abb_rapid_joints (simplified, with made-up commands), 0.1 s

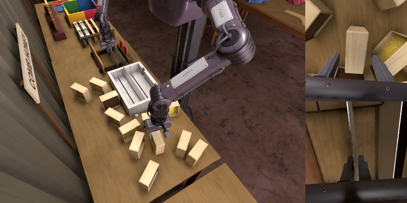R joints 59 73 -122 91 -28 -9 21, 279 -439 52, 0 0 -100, -99 11 0, 9. L joints 78 61 -120 89 -49 -5 9, 420 381 136, 1 0 -100, 95 -31 0, 65. Torso joints 930. Base. Camera 683 703 908, -37 -51 -78, -82 58 1
T_ROB_R: MoveAbsJ [58.8,72.9,-122.0,90.7,-27.7,-9.3,21.5], v10, fine, tool0;
T_ROB_R: g_MoveTo 8.8;
T_ROB_L: MoveAbsJ [78.3,61.4,-120.5,88.6,-48.7,-5.0,9.1], v10, fine, tool0;
T_ROB_L: g_MoveTo 65.4;
Set_torso [930.1];
Set_base [0.0,0.0,0.0];

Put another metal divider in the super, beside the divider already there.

T_ROB_R: g_MoveTo 0.3;
Set_base [0.1,0.0,0.0];
